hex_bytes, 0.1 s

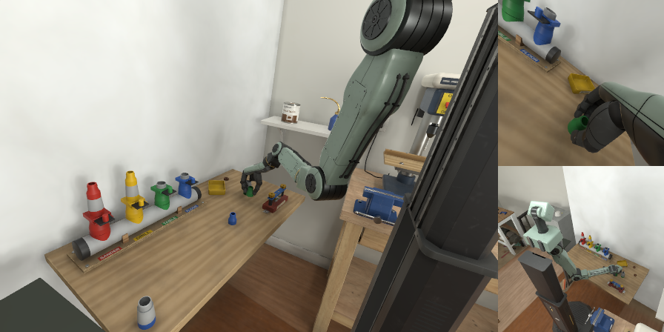R 63 545 1008, 0 100 0, -82 0 58, 25, tips 19 34 148, 31 77 150, 8 77 149, -13 49 71. Base. Camera 610, 4 38 92, 99 -10 0

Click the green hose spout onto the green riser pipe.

77C88572C800800800EA88078187FB80080080080080080080080B7DC800800800
